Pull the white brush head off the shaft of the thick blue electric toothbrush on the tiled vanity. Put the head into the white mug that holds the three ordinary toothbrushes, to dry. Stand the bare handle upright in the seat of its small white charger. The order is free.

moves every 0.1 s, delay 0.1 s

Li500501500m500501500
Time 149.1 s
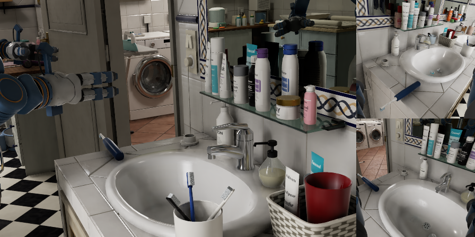C515 R449545493545507589589498455115t500428616i515570617m485570617e384481471 L381547652591507460462480410115t500572616i515429617m485429617e309473652

R501501501499500501500t500505500i500494500m500494500 L502501501499499502500t500495500i500506500m500506500
R504502504498500504500t500511500i500488500m500488500 L506503504496497506500t500488500i500512500m500512500
R506503506497500506500t500511500i500489500m500489500 L510504506494496510500t500488500i500511500m500511500
R507504507497500506500t500510499i500490499m500490499 L512506508493495512500t500490499i500511499m500511499
R508504507497500507500t500510499i500490499m500490499 L512507508492493514500t500490499i500511499m500511499
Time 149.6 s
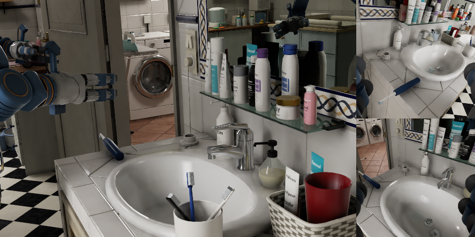C515 R451546495544513589589502455098t500439617i515559618m485559618e384480473 L384549654592514463468470410097t500561616i515441618m485441618e310472650

R509505508496499508500t500511500i500489500m500489500 L513507508491493514500t500489500i500511500m500511500
R509505509495499508500t500511500i500488500m500488500 L513508507491493514500t500488500i500512500m500512500
R509505509495500509500t500512500i500488500m500488500 L513509507490492514500t500488500i500512500m500512500
R509506510495500510500t500511500i500488500m500488500 L513508506490492514500t500489500i500511500m500511500
R509506510495500510500t500511500i500488500m500488500 L513508505491492514500t500496500i500504500m500504500
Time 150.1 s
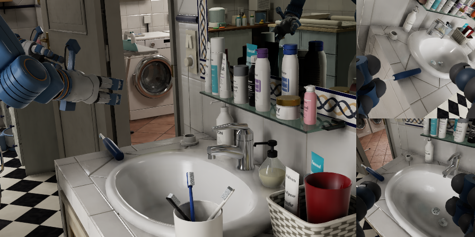C515 R456549500540527588589513455067t500454616i515544618m485544618e385479475 L391553659590532471491448415066t500545616i515457617m485457617e311470648

R509506510496500509500t500512500i500488500m500488500 L514509505491492514500t500486497i500511498m500511498
R509506511496501509500t500512500i500487500m500487500 L514509504491492514500t500498500i500501500m500501500
R509506512495500509500t500513500i500487500m500487500 L514510503491491513500t500489498i500509499m500509499
R509506511495500509500t500505499i500497499m500497499 L514510502491490513500t500502501i500499501m500499501
R509507511495500510500t500514495i500489496m500489496 L514510501491490513500
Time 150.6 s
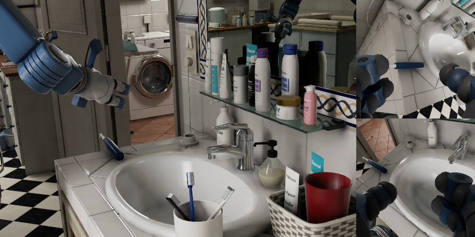C515 R460552506535539585586523454037t500469616i515529618m485529618e388478479 L398558661584549477516436425050t500536615i515464617m485464617e315469647

R509506512495501510500t500505500i500496500m500496500 L515510500491490513500
R508506513496501509500t500508497i500493498m500493498 L515512499491490513500t500503500i500498500m500498500
R508506513496500509500t500514492i500487494m500487494 L515512499492489512500
R509507513495500510500t500501500i500499500m500499500 L515512497492488512500
R509507514495501510500t500505498i500496498m500496498 L515512495492488512500
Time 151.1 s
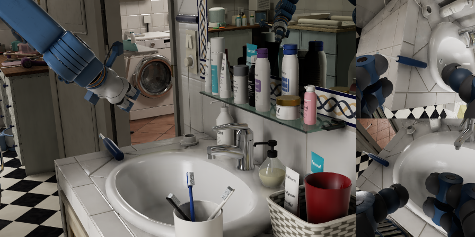C515 R466556513526554580580535451010t500484611i515517614m485517614e392479482 L408565661573566484548432444053t500539616i515463617m485463617e321470647

R508506514496501509500t500491505i500506504m500506504 L514513494492488512500
R507506514496501509500t500493504 L514514493492487511500
R507507513496501510500 L514515491492487511500
R507506514496501510500i500503501m500503501 L514516490493487511500
R507506515496500510500 L514516489493486510500
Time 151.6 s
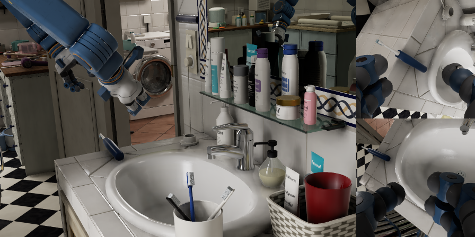C515 R470560521517564575571545446022t500477616i515521617m485521617e397481487 L416573657561578488573439469054t500539616i515463617m485463617e333472646

R506507514495500509500 L512517487493486510500
R506507514495501509500 L512517486493486510500
R506506515496501509500 L512517485493485510500
R505507514496501510500 L512517485493485510500
R505506514496501509500 L511517485493485510500
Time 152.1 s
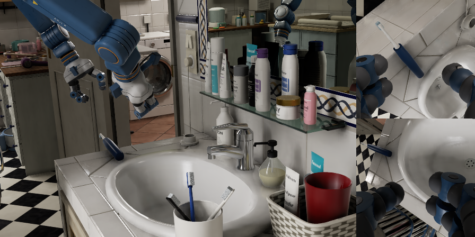C515 R474564529505572569562552441023t500476616i515523617m485523617e404484493 L423582650548587491588452498054t500539616i515463617m485463617e351474635

R504506513497501508500 L510517484494486510500
R503505512497501508500 L510517483494486509500
R502504511497501507500 L509515484494486508500
R503504511497501506500 L508514485495487508500
R502504509498501505500 L506511487496489507500
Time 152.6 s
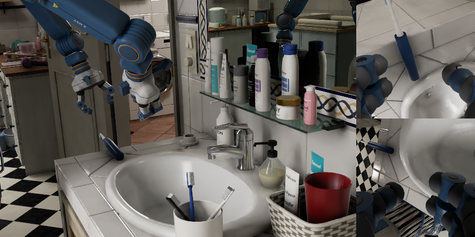C515 R476567536495576564552557436024t500476616i515523617m485523617e410488499 L429591641534594491591469527054t500539616i515463617m485463617e367480620

R501503508499500505500 L505509489496491506500
R501501505499500503500 L503506493497494503500
L501502497499498501500
hold
hold
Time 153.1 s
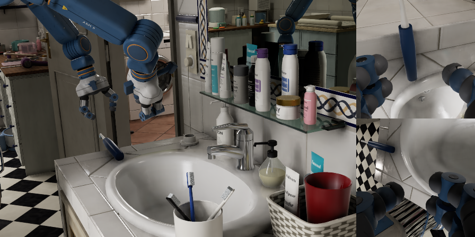C515 R477568539491577563548559435024t500476616i515523617m485523617e413490502 L431595637528595490589477539054t500539616i515463617m485463617e374485612

hold
hold
L503515492t500497500i500503500m500503500
L506530484500499500500t500495500i500505500m500505500
L508538480t500499500i500501500m500501500
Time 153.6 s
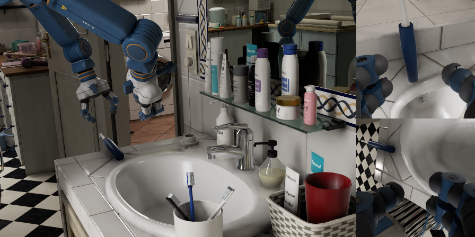C515 R476568539491577563549558435024t500476616i515523617m485523617e413490502 L432597636529595490589477538053t500539616i515463617m485463617e375487612

L508539481t500494499i500505499m500505499
L507535484t500498500i500502500m500502500
L507530489500499500500t500495499i500504499m500504499
L507524493t500499500i500501500m500501500
L505518496t500497500i500502500m500502500
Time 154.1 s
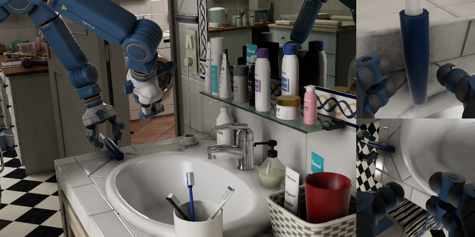C515 R476568539491577563549558435024t500476616i515523617m485523617e413490502 L436619627528596491589478540042t500533615i515468617m485468617e384500613

L502509498t500488496i500510497m500510497
Lt500499500i500501500m500501500
Lt500493498i500507499m500507499
Lt500490496i500509497m500509497
L500500500t500483492i500515494m500515494
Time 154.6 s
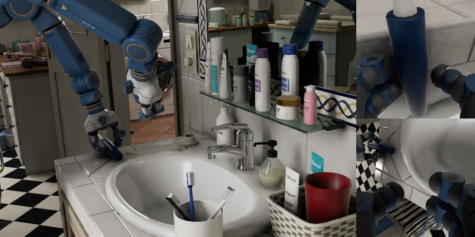C515 R476568539491577563549558435024t500476616i515523617m485523617e413490502 L437622626528596491589478540030t500526614i515474616m485474616e386504613

Lt500482489i500517492m500516492
Lt500484490
Lt500483490i500517491m500516492
hold
hold
L501490497500503499500
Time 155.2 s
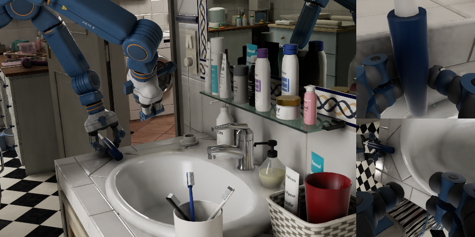C515 R477568539491577563548559435024t500476616i515523617m485523617e413490502 L437622626528596491589478540023t500522612i515476616m485477615e386504613

L503482494500506498500
L505482490500509497500
L506485486500512496500
L508488483500515495500
L509489482500516495500
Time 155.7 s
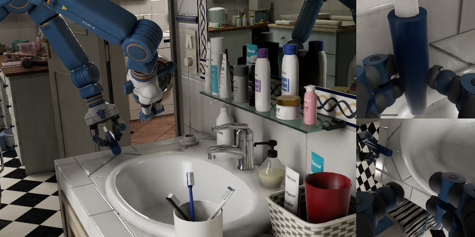C515 R477568539491577563548559435024t500476616i515523617m485523617e413490502 L440615621531594486593473525023t500522613i516476616m485477616e383499613

L509490481500516494500
L508491480500516494500
L508491480500516493500
L509491479499516493500
L508492478499516493500
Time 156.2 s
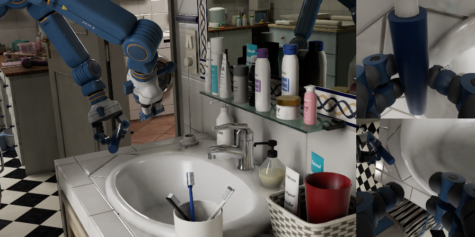C515 R477568539491577563548559435024t500476616i515523617m485523617e413490502 L445610610536590476592462496023t500522613i516476616m485477616e381498617

L508492477500516493500
L507491477500517492500
L506492476499517492500
L505493476498516493500
L504494474498516493500
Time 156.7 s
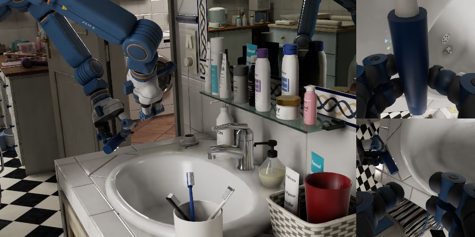C515 R477568539491577563548558435024t500476616i515523617m485523617e413490502 L450606597539584463580449469023t500522613i516476616m485477616e381499622

L503494473498516492500
L502494473498515492500
L502494474498515493500
L501495474498516493500
L500495474498516492500
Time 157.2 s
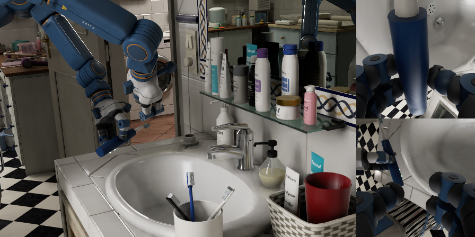C515 R477568539491577563549558435024t500476616i515523617m485523617e413490502 L452603583537578449560438449023t500522613i516476616m485477616e382502625

L500495474497516492500
L500495475497515491500
L499495476498515491500
L498494476498515491500
L498494476497515491500
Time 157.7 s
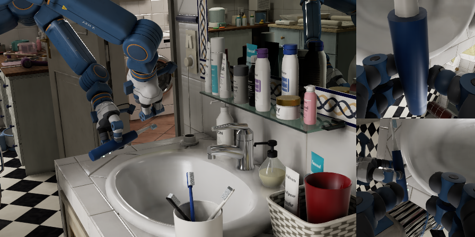C515 R477568539491577563548558435024t500476616i515523617m485523617e413490502 L452601570532571437535429438023t500522613i516476616m485477616e384508626

L498494476497515491500
L497494476497514491500
L496494476496514490500
L496495478496514490500t500484491i499518491m499517491
L496495480497512492500
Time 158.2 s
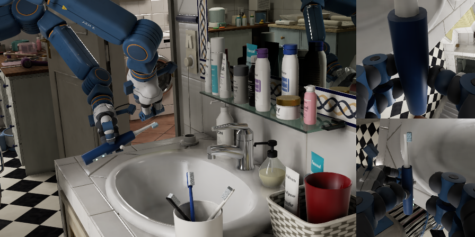C515 R477568539491577563548559435024t500476616i515523617m485523617e413490502 L451598556524561424500422438023t500522613i516476616m485477616e386514626

L496495482497510493500
L496496485497509494500
L497497489498507495500
hold
L499499498
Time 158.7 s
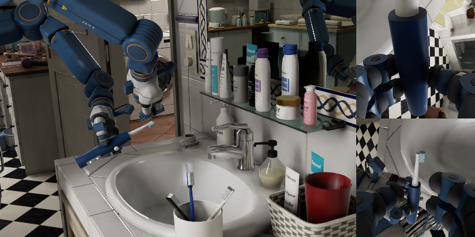C515 R477568539491577563548558435024t500476616i515523617m485523617e413490502 L449596548517555418481420443023t500522613i515476616m485477616e388519625

hold
hold
R498511508
R497522516500501501500
R496525520
R496524520t500502500i500498500m500498500
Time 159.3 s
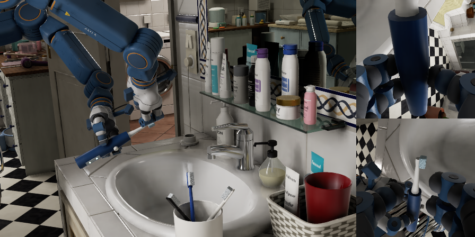C515 R476574543491577563547559435024t500476616i515523617m485523617e414492503 L449596548517555418481420443023t500522613i515476616m485477616e388519625

R497521517499500500500t500503499i500498499m500498499
R497518514t500502500i500498500m500498500
R498514511500500500500t500501500
R498511509t500502499i500498499m500498499
Rt500503500i500496500m500496500
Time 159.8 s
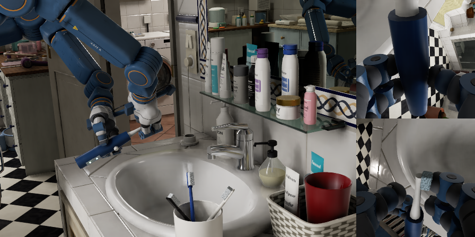C515 R474585552490577562547559434020t500479616i515521617m485521617e418496507 L449596548517555418481420443023t500522613i515476616m485477616e388519625

R499501501t500502499i500498499m500498499
Rt500501500i500499500m500499500
Rt500504500i500496500m500496500
hold
Ri500496500m500496500
Rt500504501i500495502m500495502
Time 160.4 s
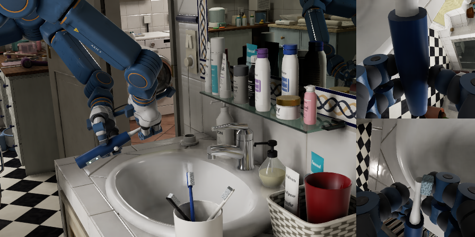C515 R474585552490577562547559434011t500483615i515517617m485517617e419497507 L449596548517555418481420442023t500522613i515476616m485477616e388519625

Rt500504500i500494503m500494503
Rt500505500i500493501m500493501
Rt500505500i500492499m500496499
Rt500501499i500495498m500496498
Rt500503497i500497498m500494497
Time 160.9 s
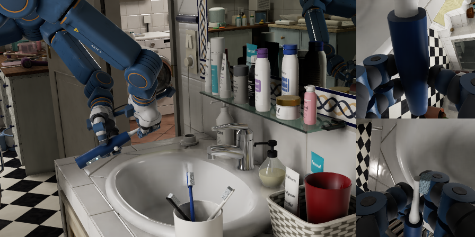C515 R474585552490578562547559434003t500487617i515511620m485514621e419497507 L449596548517555418481420443023t500522613i515476616m485477616e388519625

Ri500497497
Ri500499499
Rm500495498
hold
hold
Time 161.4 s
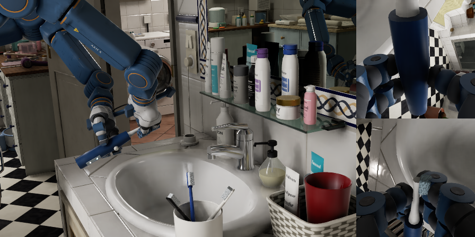C515 R474585552490577562547559434002t500487615i515509620m485513621e419497507 L449596548518555418481420443023t500522613i515477616m485477616e388519625

Rt500501500m500497499
Rt500499500i500499500m500500499
Ri500502498m500502498
Rt500498500i500505499m500504499
Rt500498500i500505498m500504499
Rt500497500i500505499m500504499
Rt500497500i500505499m500503499
Rm500501499
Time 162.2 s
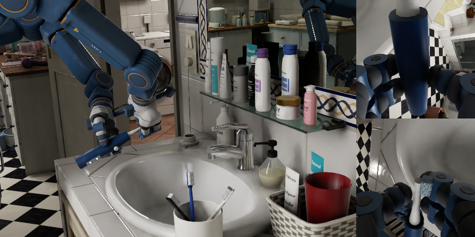C515 R474585552490577562547559434008t500484616i515513618m485517619e419497507 L449596548517555418481420442023t500522613i515477616m485477616e388519625

Rt500498500m500500499
hold
R499499499
R499498498
R500497498
hold
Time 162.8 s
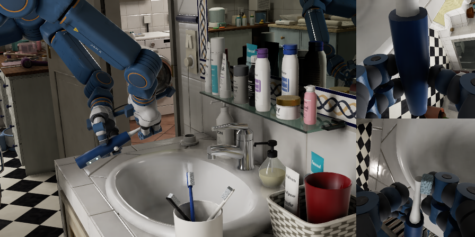C515 R474585552490577562547559434013t500482616i515517617m485517618e418497507 L449596548517555418481420443023t500522613i515477616m485477616e388519625

hold
Rt500502500i500498500m500497500
Rt500504500i500495502m500493502
Rt500504500i500494502
Rt500505500i500493501m500491500
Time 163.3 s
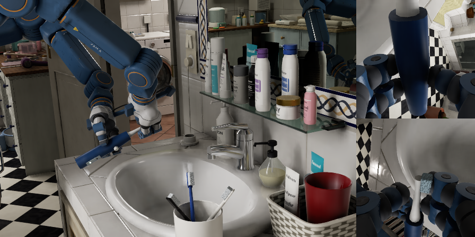C515 R474585552490577562547559434010t500483616i515516618m485516619e418496507 L449596548517555418481420442023t500522613i515477616m485477616e388519625

Rt500505500i500492499m500496499
Rt500499500m500498498
Rt500502499i500498499m500497499
Rt500504497i500498498m500494498
Rm500495499
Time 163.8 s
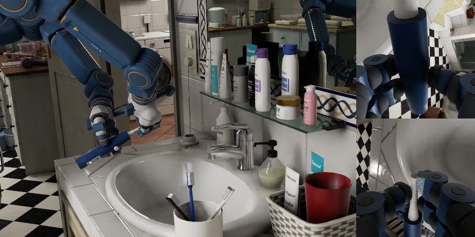C515 R474585552490577562547559434004t500485617i515510620m485513620e418496507 L449596548518555418481420443023t500522613i515477616m485477616e388519625

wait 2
Rt500508496i500493497m500491496
Rt500514491i500488493m500486491
Rt500519486i500483489m500481487
Ri500484490m500481488
hold
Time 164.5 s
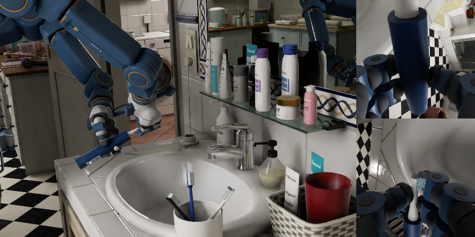C515 R474585552490578562547559434001t500487615i515510619m485511620e418496507 L449596548518555418481420442023t500522613i515477616m485477616e388519625

Rt500517487
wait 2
R502499501
R504497502
R506496502
R508496503
R510495503
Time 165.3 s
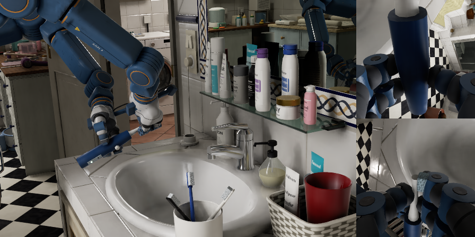C515 R475584552490578562547559434001t500487615i515510619m484511620e419497507 L450596548518555418481420442023t500522613i515477616m485477616e388519625

R511493503
R510495503
R511495504
R513494505
R514493504
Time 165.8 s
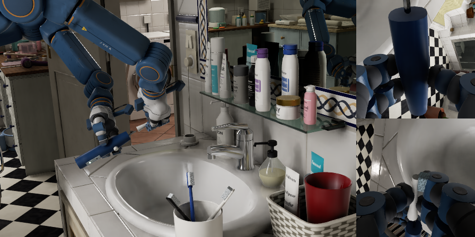C515 R481582554490577562547559434000t500487615i515510619m485511620e421500510 L449596547517555418481420443023t500522613i515477616m485477616e388519625

R509495503
R503498501
hold
hold
R504498490498505500500 L504501510502498498500
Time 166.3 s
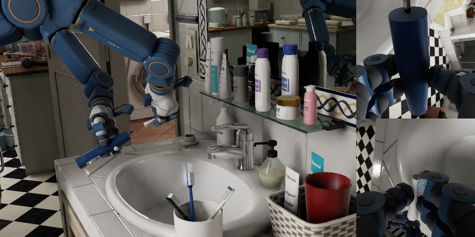C515 R485580555490577562547559434000t500487615i515510619m485511620e422502512 L449596548517555418481420442023t500522613i515477616m485477616e388519625

R509497479495509499500 L510502520505495495500
R511495471493511499500 L514502527507493493500
R512495467493513499500 L516501529508493492500
R513496463492515499500 L520500532509492491500
R514495461491515499500 L522500533509491490500i499518489m501516491
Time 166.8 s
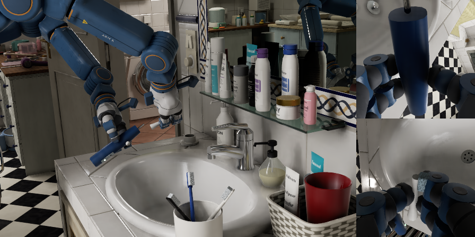C515 R491578542503584555534551421000t500487615i515510619m485511620e420499509 L456597560532561428479430432023t500522613i515477616m485477616e386517629

R513495461492515499500 L524498534509490490500
R513494461492516498500 L524497535509490490500
R512494459492517498500 L524496534510491489500
R511494459492516499500 L524496534510491489500
R510494460493516499500 L524496534509490490500
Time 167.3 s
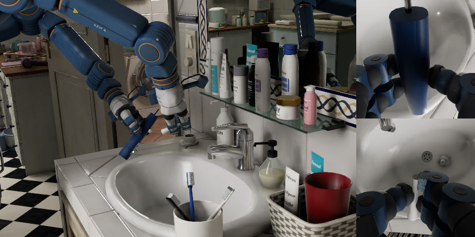C515 R498576522518590540511538408000t500487615i515510619m485511620e418495507 L468597577553564445480446418023t500522613i515477616m485477616e383515635

R510494460493516498500 L523496535509490490500
R510494459493516498500 L522495535509490490500
R508494459493517498500 L522495535509490490500
R507494458493517497500t500516488m500481487 L521496534510491490500
R507494458494516497500 L520495534510491490500
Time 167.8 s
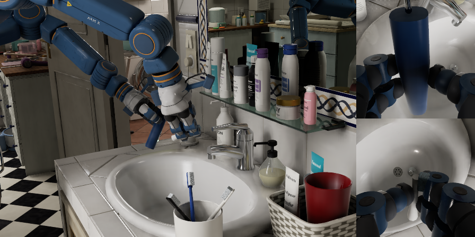C515 R504572498531593518480525405000t500487615i515510619m485511620e417494506 L481594599575559470489466406023t500522613i515477616m485477616e381519640

R506495459494516498500 L519495535509490491500
R505497459494517498500 L519495535509490491500
R504498459494517497500 L518495535510490490500
R503499459494517496500 L517494533509490490500
R503502460494516496500 L516493533509490491500
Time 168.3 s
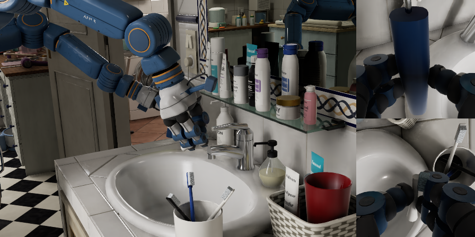C515 R507570475539592497452517414000t500487615i515510619m485511620e418496504 L492592618588548495503485401023t500522613i515477616m485477616e381527644

R502505463495516497500 L515494532509490491500
R502506467495514497500 L512494528508491492500
R501507472495512497500 L510495524507493493500
R500507477496510498500 L508495520506494494500
R500506482497508498500 L505496516504495496500
